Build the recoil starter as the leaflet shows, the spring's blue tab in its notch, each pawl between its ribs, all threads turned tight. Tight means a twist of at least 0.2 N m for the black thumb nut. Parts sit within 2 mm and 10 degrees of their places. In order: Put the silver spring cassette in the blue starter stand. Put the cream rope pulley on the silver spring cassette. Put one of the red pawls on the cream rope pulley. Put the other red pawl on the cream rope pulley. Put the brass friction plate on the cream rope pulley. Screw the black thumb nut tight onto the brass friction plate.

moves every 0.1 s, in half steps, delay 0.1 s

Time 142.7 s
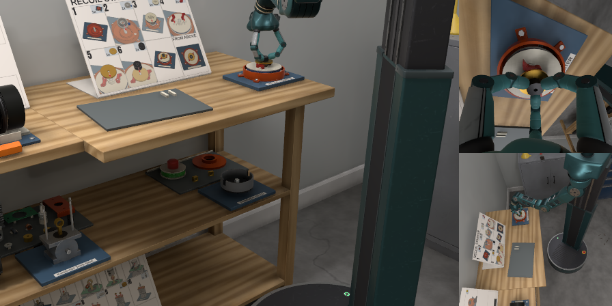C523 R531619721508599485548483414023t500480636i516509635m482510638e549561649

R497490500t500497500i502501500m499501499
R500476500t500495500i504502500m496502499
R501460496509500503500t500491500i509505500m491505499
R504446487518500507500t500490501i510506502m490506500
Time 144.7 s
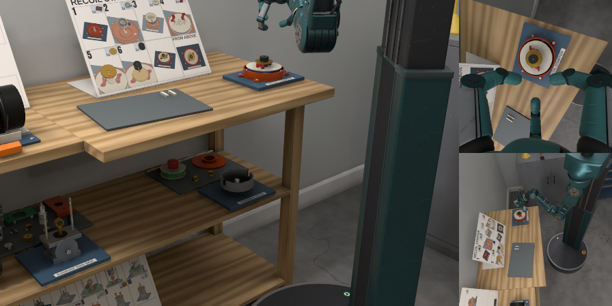C523 R534589708492594532546532417050t500467638i528516638m471517638e556576620

hold
hold
hold
hold
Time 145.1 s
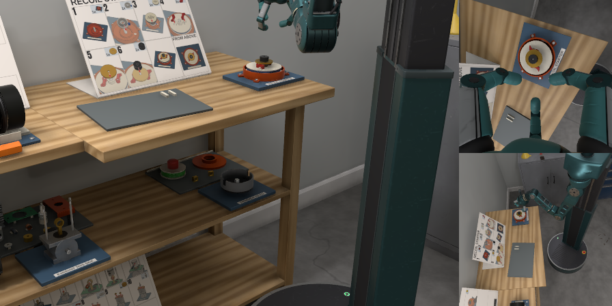C523 R534589708492594532546532417050t500467638i528516638m471517638e556576620

done
